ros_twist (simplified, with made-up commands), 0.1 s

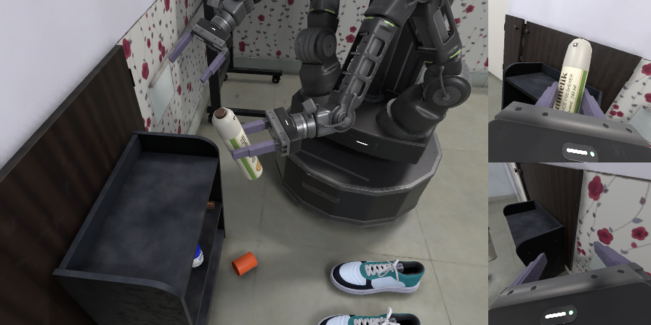R 414 -431 561, 86 -11 -50, 1 -97 23, 110. L 580 -141 535, 79 -60 -9, -60 -80 11, 52. Camera 1013 201 1027, -57 -41 -71, -58 81 0

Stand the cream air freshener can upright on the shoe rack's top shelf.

right_twist: {linear: {x: 0.000, y: 0.000, z: 0.000}, angular: {x: 0.00, y: 0.00, z: 0.00}}
right_gripper: {position: 0.110}
left_twist: {linear: {x: 0.099, y: -0.134, z: 0.169}, angular: {x: -0.30, y: -0.65, z: -0.17}}
left_gripper: {position: 0.042}
